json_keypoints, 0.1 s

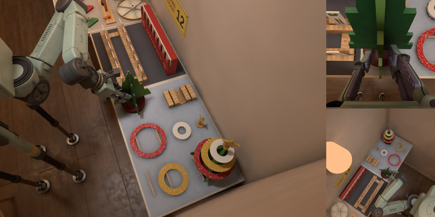R 563 -107 107, 53 2 -85, 4 -100 0, 35. Base. Camera 533 -574 859, 19 41 -89, 94 -34 4
{"arm": {"points": [499.0, -109.9, 208.2, 562.2, -79.9, 106.8, 564.1, -134.9, 106.7]}, "base": [0.0, 0.0, 0.000]}

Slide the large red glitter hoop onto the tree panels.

{"arm": {"points": [492.4, -110.8, 218.2, 555.5, -80.9, 116.8, 557.5, -135.8, 116.7]}, "base": [0.0, -0.1, 0.000]}
